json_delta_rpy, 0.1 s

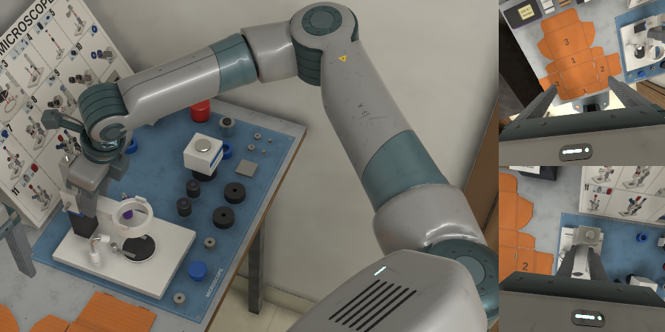R 691 -259 924, 25 4 -97, 18 -98 0, 30. L 588 32 1092, 0 0 -100, 0 -100 0, 128. Base. Camera 31 258 1969, 35 -54 -77, -84 -55 0

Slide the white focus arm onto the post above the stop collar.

{"right": {"rotation": {"roll": -0.2, "pitch": 0.2, "yaw": 0.1}, "grip": 0.35}}
